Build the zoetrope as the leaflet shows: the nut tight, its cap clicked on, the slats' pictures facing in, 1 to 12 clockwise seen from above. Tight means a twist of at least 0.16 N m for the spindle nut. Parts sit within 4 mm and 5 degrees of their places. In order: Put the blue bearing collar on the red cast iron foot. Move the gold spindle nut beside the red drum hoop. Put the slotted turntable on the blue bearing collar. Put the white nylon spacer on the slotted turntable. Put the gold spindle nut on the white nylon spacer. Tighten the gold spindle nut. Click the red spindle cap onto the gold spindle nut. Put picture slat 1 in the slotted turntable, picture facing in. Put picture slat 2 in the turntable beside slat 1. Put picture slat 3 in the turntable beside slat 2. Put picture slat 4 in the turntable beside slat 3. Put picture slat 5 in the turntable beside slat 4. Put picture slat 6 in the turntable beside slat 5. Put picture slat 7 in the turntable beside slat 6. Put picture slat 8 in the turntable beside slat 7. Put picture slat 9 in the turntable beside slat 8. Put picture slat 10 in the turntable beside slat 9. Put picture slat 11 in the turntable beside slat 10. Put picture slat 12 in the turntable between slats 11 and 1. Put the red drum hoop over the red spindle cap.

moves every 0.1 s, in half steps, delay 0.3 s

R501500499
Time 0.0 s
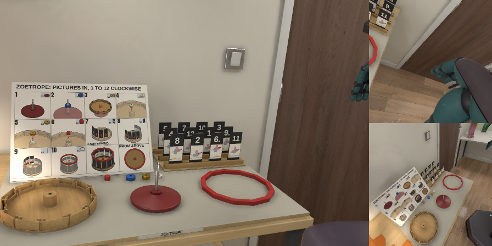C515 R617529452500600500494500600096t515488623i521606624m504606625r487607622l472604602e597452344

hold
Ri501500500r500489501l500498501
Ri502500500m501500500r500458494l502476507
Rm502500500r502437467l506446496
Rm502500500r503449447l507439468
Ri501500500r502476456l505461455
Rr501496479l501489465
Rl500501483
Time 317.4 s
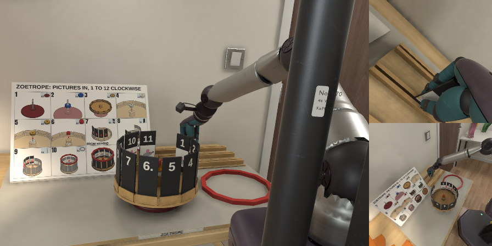C515 R509595536500600500452500588000t515538625i521554626m504553624r487549622l472550609e570503448

R471430412497524506500e470410429
R463450392497528508500
R462464382497532508500
R462470379497532508500
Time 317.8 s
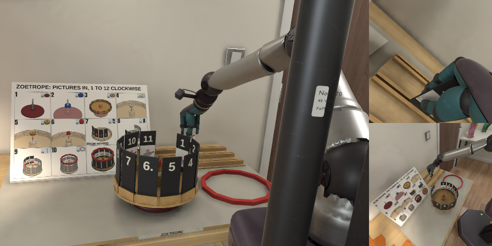C515 R508584532499600500455500589000t515538625i521554626m504553624r487549622l472550609e571496443

R462472379498532510500
R462472379498532510500
R460474380498532510500
R463480389497530508500
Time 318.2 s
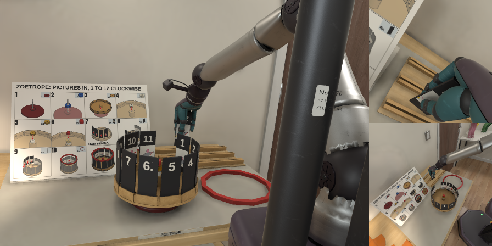C515 R500576511493600499473500596001t515538625i521554626m504553624r487549622l472550609e559478424

R468492400498526507500
R479510426498518504500
R490524449
R496524473
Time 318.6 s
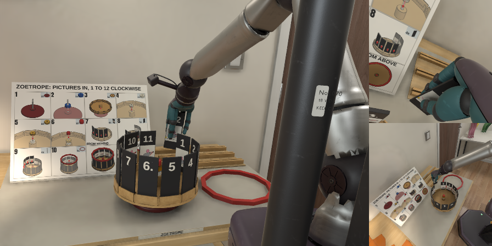C515 R494573494488599499489499599001t515538625i521554626m504553624r487549622l472550609e552471411

hold
hold
Rt499509497
hold
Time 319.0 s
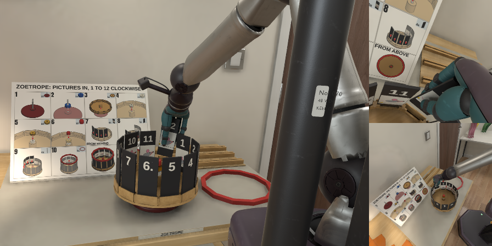C515 R491576484486599500497500600000t515538625i521554626m504553624r487549622l472550609e547470404

hold
R503498497501502501500
R504500496501504504500
R503502494501504504500
R503506494
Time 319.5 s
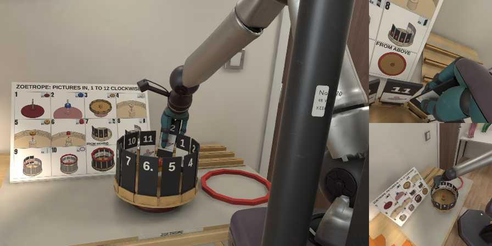C515 R491576484486599500497500600000t515538625i521554626m504553624r487549622l472550609e547470404

R504510496501502501500
R504512496
R503512497
R503512497e496506507
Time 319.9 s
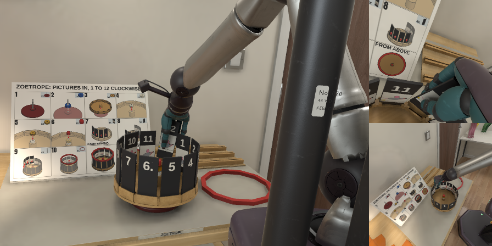C515 R491577484485599500499499600000t515538625i521554626m504553624r487549622l472550609e546470403

R503510497
R503510497500502500500
R507506499500504500500
R509506497
